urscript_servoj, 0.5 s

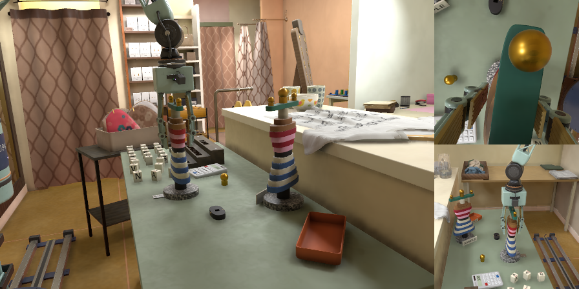R joints 18 45 112 0 23 -108, 713 -223 191, 0 0 -100, -100 1 0, 68. Torso joints 254. Base. Camera 503 -1323 416, 29 93 -22, 95 -31 -4
servoj([0.3158, 0.7936, 1.9519, 0.0010, 0.3940, -1.8786])
rq_move(157)
set_torso([0.254])
set_base([0.000, 0.000, 0.0000])

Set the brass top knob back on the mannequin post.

servoj([0.3156, 0.7697, 1.9520, 0.0001, 0.4172, -1.8776])
